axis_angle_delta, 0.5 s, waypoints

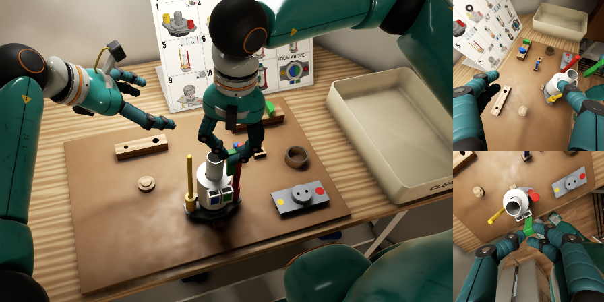R 394 -103 253, -5 2 -100, -79 -61 3, 4, tips 0 -12 145, 12 14 147, -12 5 144. L 562 -73 262, -13 -74 -66, -99 17 1, 92, tips 0 56 146, 12 -54 147, -12 -54 147. Base. Camera 145 207 770, 39 -47 -79, -72 -69 6

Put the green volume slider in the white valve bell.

right position: -0.1 0.2 -3.4; rotation: 0.97 0.26 0.01 0.6; gripper: 0.0; thumb: 0.0 0.8 -0.3; index: 0.0 -1.4 -0.6; middle: 0.0 0.0 0.0
left position: -0.1 0.0 0.0; rotation: 0.99 -0.15 0.04 0.1; gripper: 9.3; thumb: 0.0 0.0 0.0; index: 0.0 0.0 0.0; middle: 0.0 0.0 0.0
base: 0.0 0.0 0.0
